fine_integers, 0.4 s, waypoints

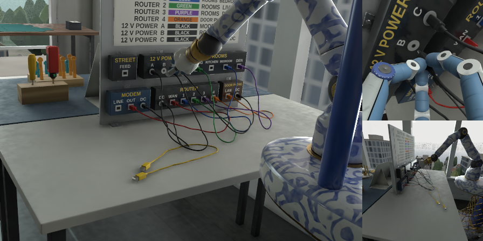R 696 180 1012, 85 8 -51, -51 -9 -86, 3, tips 0 -3 144, 12 6 145, -11 5 145. Base. Camera -618 801 1315, 84 -43 -32, -43 -90 7
69584,17953,101195,-16911,14767,-8727,274,0,-288,14367,1235,589,14504,-1058,460,14506,0,0,0

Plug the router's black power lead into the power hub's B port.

70093,18189,101053,-17116,14568,-8513,545,0,884,13624,-1063,-222,13006,1338,-349,12907,7,1,0
